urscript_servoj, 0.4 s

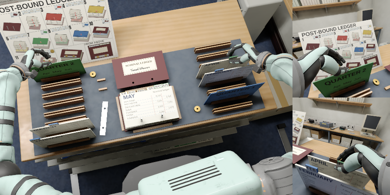R joints 16 79 -30 103 101 -26 33, 476 -337 153, 14 61 -78, 99 -9 11, 13, tips 12 26 104, 18 52 105, 3 52 105. L joints 37 57 -25 74 104 -51 28, 598 335 173, 13 -61 -78, -99 -8 -11, 13, tips 13 -26 104, 18 -52 105, 4 -53 105. Torso joints 378. Base. Camera 57 90 1132, 32 -8 -95, -21 -98 1
servoj([0.2794, 1.3844, -0.5165, 1.8017, 1.7627, -0.4585, 0.5827]) # right
rq_move(213) # right
set_thumb([0.012, 0.026, 0.104]) # right
set_index([0.018, 0.052, 0.105]) # right
set_middle([0.003, 0.052, 0.105]) # right
servoj([0.6456, 0.9973, -0.4398, 1.2868, 1.8085, -0.8891, 0.4953]) # left
rq_move(213) # left
set_thumb([0.013, -0.026, 0.104]) # left
set_index([0.018, -0.052, 0.105]) # left
set_middle([0.004, -0.053, 0.105]) # left
set_torso([0.378])
set_base([0.000, 0.000, 0.0000])

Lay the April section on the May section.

servoj([0.2563, 1.3586, -0.5256, 1.7914, 1.7411, -0.4355, 0.5579]) # right
rq_move(212) # right
set_thumb([0.013, 0.026, 0.104]) # right
set_middle([0.003, 0.053, 0.105]) # right
servoj([0.6445, 0.9976, -0.4388, 1.2868, 1.8101, -0.8889, 0.4942]) # left
set_middle([0.003, -0.053, 0.106]) # left
set_base([0.000, 0.000, -0.0002])
